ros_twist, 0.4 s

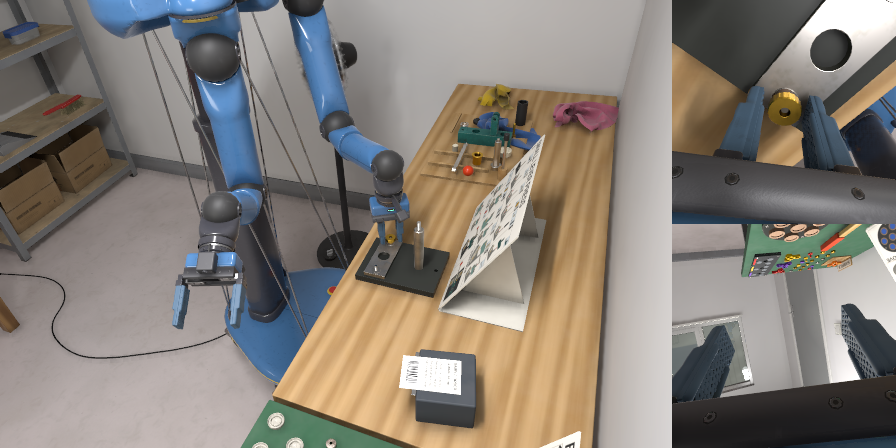R 279 -656 1039, 31 -85 -42, 94 34 0, 94. L 425 -105 829, 0 1 -100, -87 -49 0, 35. Base. Camera 802 -1102 1717, -37 70 -61, 91 40 -10

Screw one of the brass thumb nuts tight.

right_twist: {linear: {x: 0.000, y: 0.000, z: 0.000}, angular: {x: 0.00, y: 0.00, z: 0.00}}
right_gripper: {position: 0.094}
left_twist: {linear: {x: 0.000, y: 0.001, z: -0.001}, angular: {x: 0.00, y: 0.00, z: 0.01}}
left_gripper: {position: 0.000}
cmd_vel: {linear: {x: 0.000, y: 0.000}, angular: {z: 0.000}}
